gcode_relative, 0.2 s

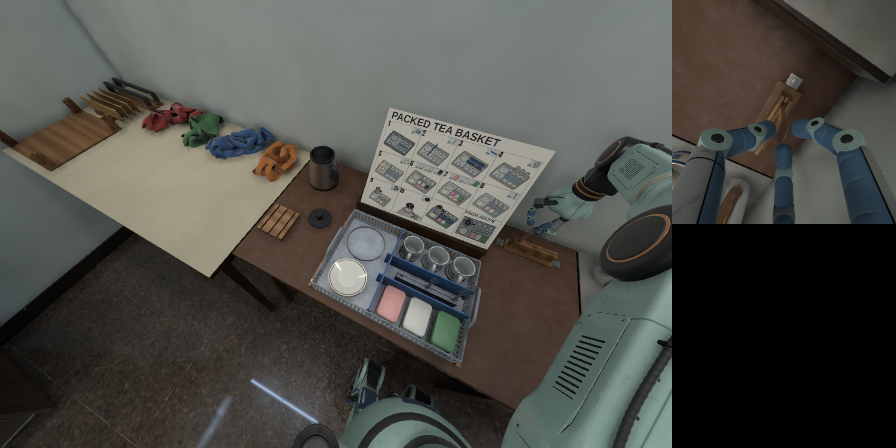R 634 -125 127, -2 -1 -100, 100 3 -2, 20, tips 0 -18 146, 16 9 147, -15 9 147. Base. Head 28 58. Camera 35 243 698, 47 25 -85, 48 -88 0

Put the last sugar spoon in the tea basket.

G91 G1 X0.5 Y-0.1 Z-5.4 A0.0 B0.0 C0.0 S20.1
